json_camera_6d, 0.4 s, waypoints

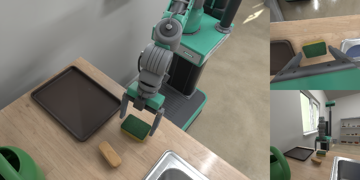R 8 114 797, -20 76 62, 84 46 -29, 110. Camera 748, 6 -61 -79
{"arm": {"position": [0.008, 0.114, 0.797], "rotation": [0.500, -0.469, 0.728, 0.843, 0.457, -0.285], "gripper": 0.110}}

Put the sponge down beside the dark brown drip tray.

{"arm": {"position": [0.025, 0.045, 0.751], "rotation": [0.501, -0.470, 0.726, 0.843, 0.457, -0.285], "gripper": 0.110}}
